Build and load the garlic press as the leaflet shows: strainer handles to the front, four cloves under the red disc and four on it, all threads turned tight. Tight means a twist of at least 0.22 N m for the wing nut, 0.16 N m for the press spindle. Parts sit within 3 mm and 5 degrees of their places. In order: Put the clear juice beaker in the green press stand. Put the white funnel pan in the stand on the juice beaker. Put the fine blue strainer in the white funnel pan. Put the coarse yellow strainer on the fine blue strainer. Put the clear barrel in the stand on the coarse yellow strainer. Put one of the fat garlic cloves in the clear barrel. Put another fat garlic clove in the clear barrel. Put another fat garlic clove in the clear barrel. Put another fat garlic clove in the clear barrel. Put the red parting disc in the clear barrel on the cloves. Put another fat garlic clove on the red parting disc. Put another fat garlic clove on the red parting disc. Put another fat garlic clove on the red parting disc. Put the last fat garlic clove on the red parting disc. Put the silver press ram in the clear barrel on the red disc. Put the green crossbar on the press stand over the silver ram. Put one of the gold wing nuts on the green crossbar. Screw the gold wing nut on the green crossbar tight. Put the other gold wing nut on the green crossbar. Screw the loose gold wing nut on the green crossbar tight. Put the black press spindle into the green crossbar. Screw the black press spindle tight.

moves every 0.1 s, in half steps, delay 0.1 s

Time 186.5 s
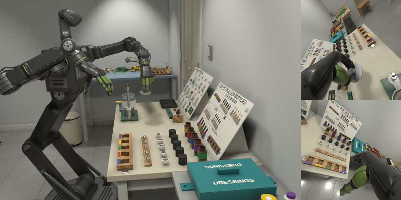C516 R447572534500600501598500482096t515488623i521606624m504606625r487607622l472604602e357556522 L492594644501600500486500599014t515468624i524440625m506438625r490459556l478458551e468538738

L423428581500552502500r500498499
L419436583500554502500e461500559
L419454581500552502500e459500554
L433496569500544502500e467512544
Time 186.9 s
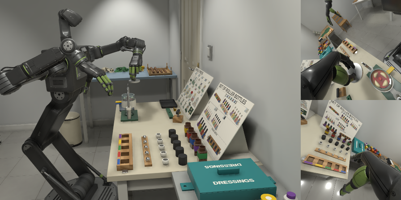C516 R447572534500600501598500482096t515488623i521606624m504606625r487607622l472604602e357556522 L475581662501600500525500597014t515468624i524440625m507438625r490457555l478458551e459538754

L449542553502534502500
L469576532502520502500
L485588516502508502500
L495576507
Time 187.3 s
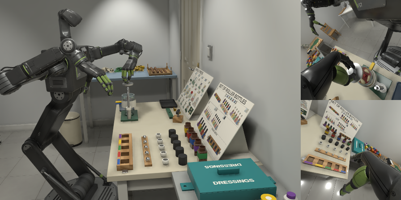C516 R447572534500600500598500482096t515488623i521606624m504606625r487607622l472604602e357556522 L466591671501600501545499589014t515468624i524440625m507438625r490457555l478458551e454544761

L497556504
L498530502
L498508502
hold
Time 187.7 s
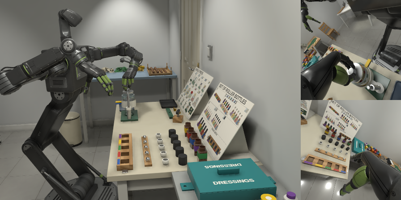C516 R447572534500600500598500482096t515488623i521606624m504606625r487607622l472604602e357556522 L466602671500600501545499589014t515468624i524440625m507438625r490457555l478458551e454549762

hold
L498500502
L498504502498500500500
L497506504
L497508504498500502500
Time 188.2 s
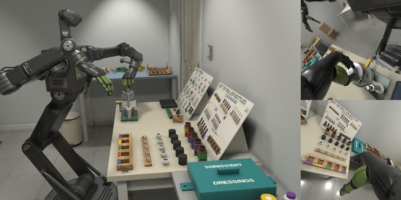C516 R447572534500600500598500482096t515488623i521606624m504606625r487607622l472604602e357556522 L466603671500600500545500589014t515468624i524440625m507438625r490457555l478458551e454550762

L497508504498500502500
L497508504e497500504
L498508502498500500500e500500498
L498508502i499504499m499508497
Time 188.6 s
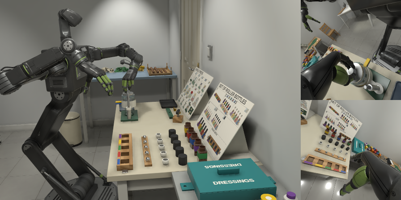C516 R447572534500600500598500482096t515488623i521606624m504606625r487607622l472604602e357556522 L465605672499600499545501589014t515468624i524440625m507438625r490457555l478458551e453551762

L498508502
L498506502
L498508502
L500508502
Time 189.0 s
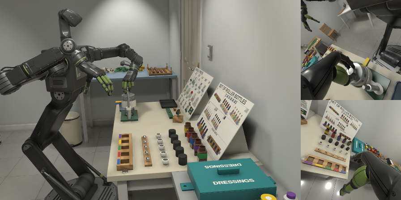C516 R447572534500600500598500482096t515488623i521606624m504606625r487607622l472604602e357556522 L465607671499600498545502589014t515468624i523440625m506438625r490457555l478458551e453551762

L500508502
L498508502
L498506502
hold
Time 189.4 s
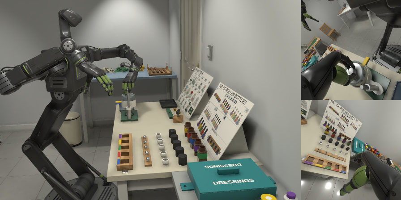C516 R447572534500600500598500482096t515488623i521606624m504606625r487607622l472604602e357556522 L465609671499600498545502589014t515468624i523440625m506438625r490457555l478458551e453552762

L498498502
hold
hold
hold
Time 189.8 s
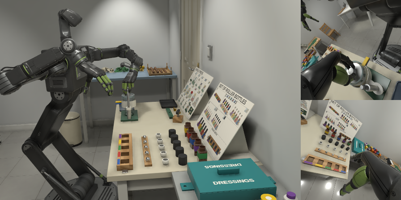C516 R447572534500600500598500482096t515488623i521606624m504606625r487607622l472604602e357556522 L465609671499600498545502589014t515468624i523440625m506438625r490457555l478458551e453552762

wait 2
Lt500493498i500503499m500505498
Lt500499500i500501500m500501500
Lt500502500i500498500m500498500
Lt500503500i500496500m500496500
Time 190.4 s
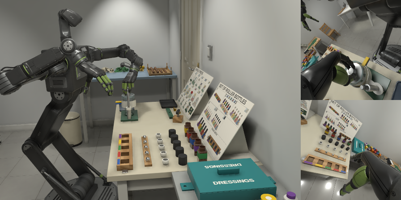C516 R447572534500600500598500482096t515488623i521606624m504606625r487607622l472604602e357556522 L465609671499600498545502589016t515469624i524439625m506437625r490457555l478458551e453552762

L499500504t500506500i500492500m500493500r500501501l500501501
Lt500507500i500492500m500494500r500501502l500500503
Lt500504500i500495500r500501505l500501504
Lt500502500r500501504l501503504
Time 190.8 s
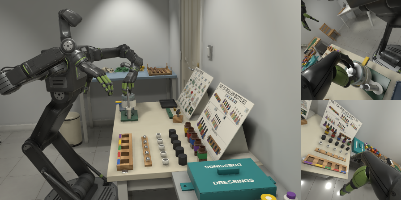C516 R447572534500600500598500482096t515488623i521606624m504606625r487607622l472604602e357556522 L465609672499600498545502589029t515475624i524431625m506430625r490458557l478458553e453552762

L498488502r500502506l501502505
L500462500r500500504l500500503
L510442502500490500500t500506500i500494500m500495500r500499503l500500503
L533444507500468500500r500500502
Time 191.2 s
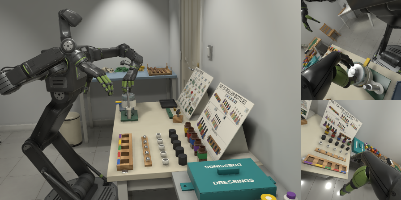C516 R447572534500600500598500482096t515488623i521606624m504606625r487607622l472604602e357556522 L466604671499600498544502590031t515476624i524430625m506430625r490459563l478460558e453551763

L557462511500446500500
L575494515502432502500l501500501e484484514
L580520516502426502500r500501501
L582530517502424500500
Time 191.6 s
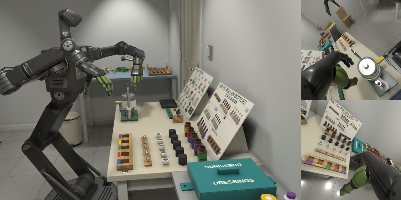C516 R447572534500600500598500482096t515488623i521606624m504606625r487607622l472604602e357556522 L479599674499600499503501600042t515482624i524425625m506425625r490459565l479461559e450548765

L583530515502424498500r500500501
L581530514502424498500
L579530514502424498500
L581530514502424498500
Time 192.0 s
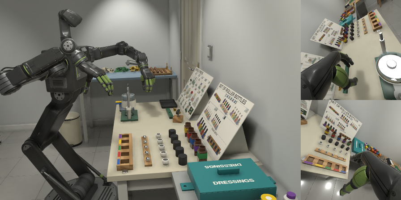C516 R447572534500600500598500482096t515488623i521606624m504606625r487607622l472604602e357556522 L497606676499600499448500586042t515482624i524425625m506425625r490460566l479461560e450547765

L581530512502424498500
L581532514502424500500
L581532514502422500500e542508450
L581532514504422499500
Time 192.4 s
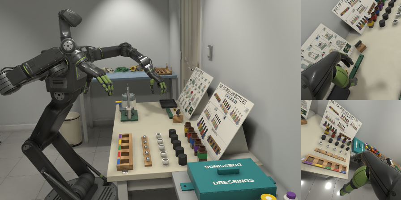C516 R447572534500600500598500482096t515488623i521606624m504606625r487607622l472604602e357556522 L516612679499600499410499543042t515482624i524425625m506425625r490460566l479461560e457549759

L575528512504430499500
L557522509502444498500
L537514508502462498500
L517506505502482498500
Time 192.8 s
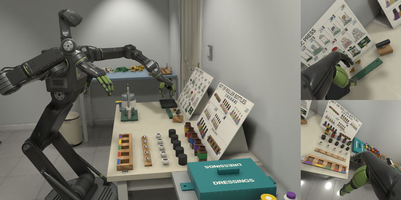C516 R447573534500600501598500482096t515488623i521606624m504606625r487607622l472604602e357556522 L530618681499600500400499497042t515482624i524425625m506425625r490460566l479461560e465552747

L504500503
hold
hold
L501526494
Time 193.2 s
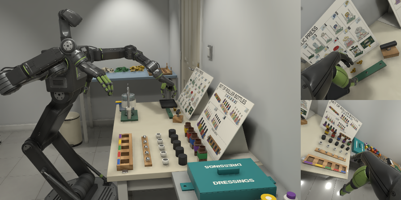C516 R447572534500600500598500482096t515488623i521606624m504606625r487607622l472604602e357556522 L532618681500600500400500493042t515482624i524425625m506425625r490460566l479461560e467553744

L502556486500498500500
L503574482e513536468
L503576480e511536467
L502568486e509534471
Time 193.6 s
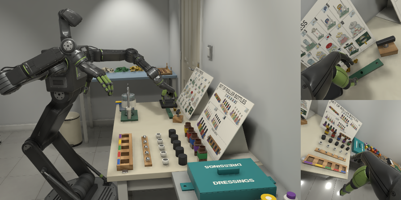C516 R447572534500600500598500482096t515488623i521606624m504606625r487607622l472604602e357556522 L533630678500600500400500492042t515482624i524425625m506425625r490460566l479461560e468558740

L499556496e505532479
L498540500e502524486
L496536501t500496500i500504500m500505500e499520492
L497522504
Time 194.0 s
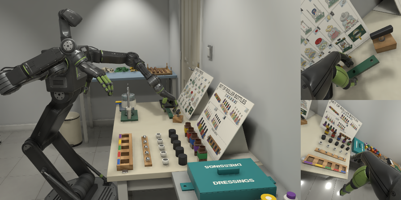C516 R447572534500600500598500482096t515488623i521606624m504606625r487607622l472604602e357556522 L533642676500600500400500492042t515482624i524425625m506425625r490460566l479461560e470564735

Lt500496500i500504500m500505500
L500500502t500497500i500504500m500505500
Lt500497500i500504500m500505500
Lt500497500i500504500m500505500
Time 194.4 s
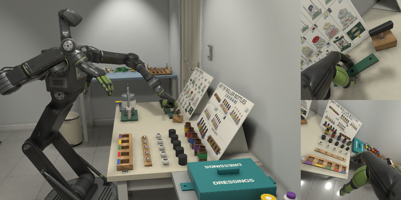C516 R447572534500600500598500482096t515488623i521606624m504606625r487607622l472604602e357556522 L533644676500600500400500492031t515477624i524430625m506432625r490460566l479461560e470566734

Lt500497500i500504500m501500500
Lt500497500i500504500
Lt500501500i500504500
Lt500497499i500501499m500503499
Lt501489498i499505499m499507498r500500498l500500498
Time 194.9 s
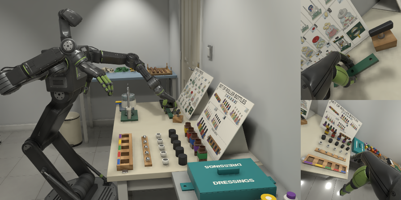C516 R447572534500600501598500482096t515488623i521606624m504606625r487607622l472604602e357556522 L533644676500600500400500492027t515475624i524434626m507433626r490460566l479461560e470566734

Lt502480495i499508498m499510497r500500497
Lt502479494i498509497m499510496r500500497l501500497
L498492502t502479494i498511497m500511496r500500497
L500468502r500500497l501499497
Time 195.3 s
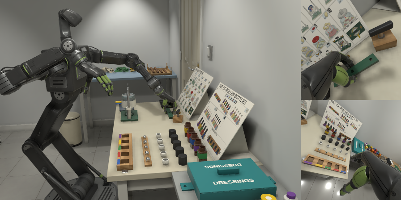C516 R447572534500600501598500482096t515488623i521606624m504606625r487607622l472604602e357556522 L533644676500600500400500492023t515473624i524435625m506435625r490460563l479461558e470566734

L500438500i499511497r500500497
L500408500t501479494r500500497l500500498
L500396500r500500497l500500498e500448516
L500410502e501450508
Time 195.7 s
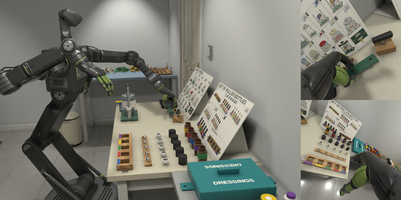C516 R447572534500600501598500482096t515488623i521606624m504606625r487607622l472604602e357556522 L533633676500600500400500492023t515473624i524435625m507435625r490460560l479460555e469561737

L498434500r500499498l500499498
L500464502
L500488502
Lr499499499l500499499
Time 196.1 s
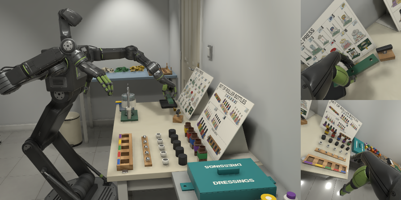C516 R447572534500600501598500482096t515488623i521606624m504606625r487607622l472604602e357556522 L533619676500600500400500492023t515473624i524435625m507435625r491459557l479459552e469553739

hold
B500501500
Lr500499499l500500499 B497509500
B493522499
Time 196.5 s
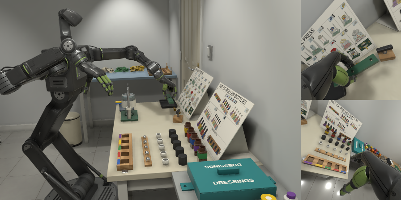C516 R447572534500600501598500482096t515488623i521606624m504606625r487607622l472604602e357556523 L533619676500600500400500492023t515473624i524435625m507435625r490458557l478458552e469553739

L497498510 B490531499
B490528499
B494516500
hold
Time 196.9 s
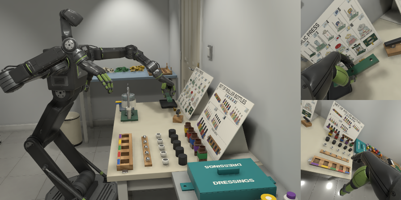C516 R445572546500600500598500482096t515488623i521606624m504606625r487607622l472604602e355556534 L532619688500600500400500492023t515473624i524435625m507435625r490458556l478458551e467553751

hold
hold
hold
hold
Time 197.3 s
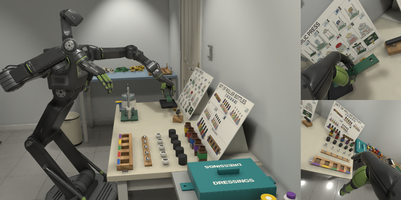C516 R445573544500600501598500482096t515488623i521606624m504606625r487607622l472604602e354556535 L532619686500600501400500492023t515473624i524435625m507435625r490458556l478458551e468553750

hold
hold
hold
hold
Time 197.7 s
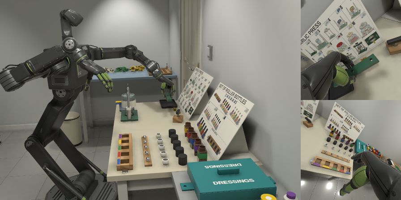C516 R445572547500600500598500482096t515488623i521606624m504606625r487607622l472604602e355556535 L531619689500600500400500492023t515473624i524435625m507435625r490458556l478458551e467553751

L496466499500504500500
L490434500500512500500
L472422496498538500500
L451430490498564500500
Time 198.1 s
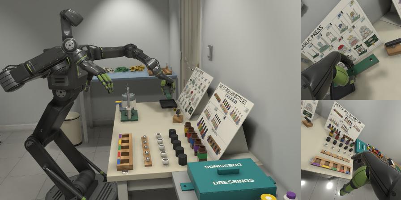C516 R445573546500600501598500482096t515488623i521606624m504606625r487607622l472604602e354556535 L531612687500600501400500496023t515473624i524435625m507435625r490458556l478458551e467550753

R497496504 L441444487498576500500e467474554
L440460485498582500500
L440468485498584500500
L440470485498584500500
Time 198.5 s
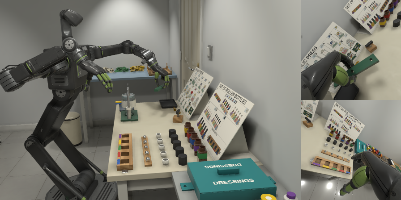C516 R445572546500600500598500482096t515488623i521606624m504606625r487607622l472604602e355556535 L519601685500600501412500548023t515473624i524435625m507435625r490458556l478458551e460545764

L440470485498584500500
L440470485498584500500
L440470485498584502500
L438470482498584502500e510506487
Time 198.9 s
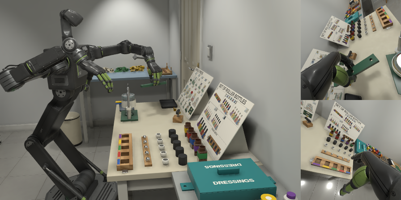C516 R445572546500600501598500482096t515488623i521606624m504606625r487607622l472604602e355556535 L506595681501600501457500590023t515473624i524435625m507435625r490458556l478458551e457546768

L438472482498584502500t503479494r500499500e518504476
L438470482498584502500e523502467
L436470482500584502500e526504462
L436470484500586500500e530498452
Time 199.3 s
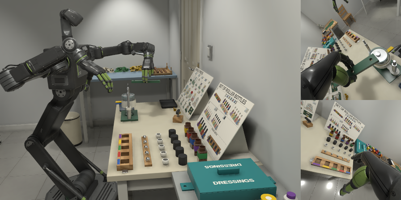C516 R445572546500600500598500482096t515488623i521606624m504606625r487607622l472604602e355556535 L493589678501600500519500598023t516473624i524435625m507435625r490457556l478458551e460547764

L436472484500586502500e531496446
L436472482500584502500e529498444
L436470482500584502500e527492439
L436474484500584502500e526490435
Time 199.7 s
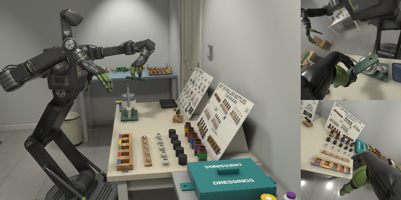C516 R445572546500600500598500482096t515488623i521606624m504606625r487607622l472604602e355556535 L480583674501600500573499568023t516473624i524435625m507436625r490457556l478458551e466547754

L438494484500582502500e524500433
L443520487500574500500e519512444
L462540494500546500500e511522465
L482546499500520502500e506526485
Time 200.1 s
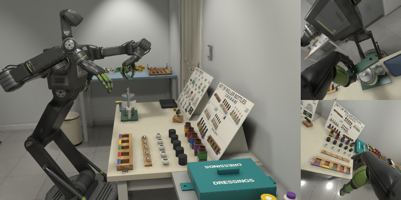C516 R445572546500600501598500482096t515488623i521606624m504606625r487607622l472604602e355556535 L467583671501600500599499515023t516473624i524435625m507436625r490457556l478458551e471547741

Re500500500 L493532503e501516494
L497510504500500500500
hold
Lt501479493
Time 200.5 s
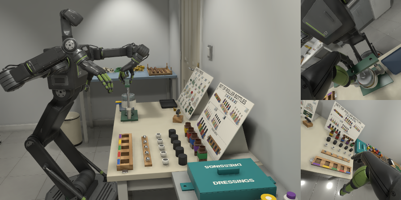C516 R445573546500600500598500482096t515488623i521606624m504606625r487607622l472604602e355556535 L465590671500600500600500506023t516473624i524435625m507436625r490457556l478458551e471550740

hold
hold
L500500502
L502504502500502498500
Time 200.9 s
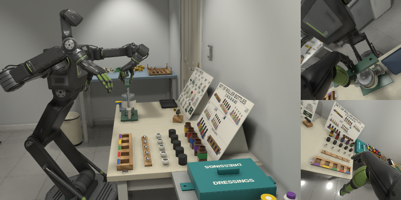C516 R445572546500600501598500482096t515488623i521606624m504606625r487607622l472604602e355556535 L465590670500600500600500506023t516473624i524435625m507435625r490457556l478458551e471550740

L501506504
L501508504498502498500
L499508504
L500508502500500498500
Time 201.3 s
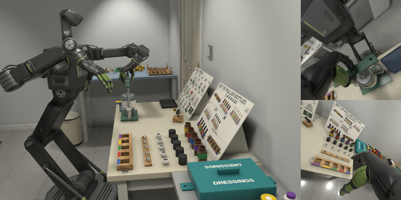C516 R445572546500600501598500482096t515488623i521606624m504606625r487607622l472604602e355556535 L466591670501600500600499505023t516473624i524435625m507435625r490457556l478458551e471551740

L500508502
L498508502
L497508504
L497508504
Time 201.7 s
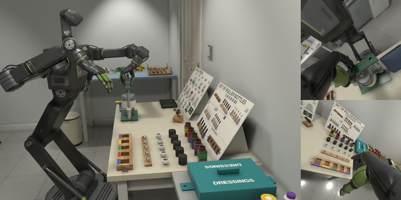C516 R445572546500600501598500482096t515488623i521606624m504606625r487607622l472604602e355556535 L466594670502600500600498505023t516473624i524435625m507435625r490457556l478458551e471552739

L497508504
L498508502
L498508502
L498508502
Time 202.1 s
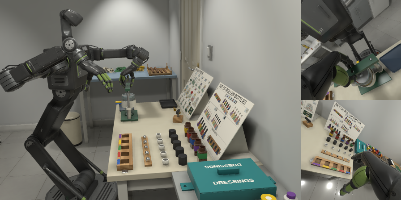C516 R445572546500600501598500482096t515488623i521606624m504606625r487607622l472604602e355556535 L466596671502600500600498505023t516473624i524435625m507435625r490457556l478458551e471553740

L500508502
L499508504
L497508504
L498508502
